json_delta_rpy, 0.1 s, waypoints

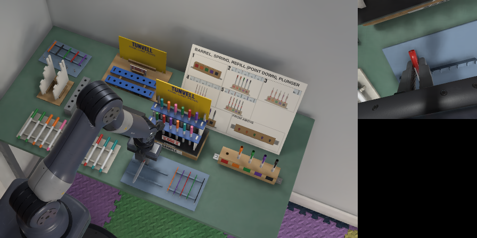R 432 -161 18, 0 0 -100, 3 -100 0, 9. Base. Camera -286 -540 1689, 48 17 -86, 41 -91 4

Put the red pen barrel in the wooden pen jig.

{"arm": {"position": {"x": 0.1, "y": -1.4, "z": 12.4}, "rotation": {"roll": 0.1, "pitch": -0.9, "yaw": -0.1}, "grip": 0.00}, "base": {"forward": -0.3, "left": -0.1, "turn_left": 0.0}}
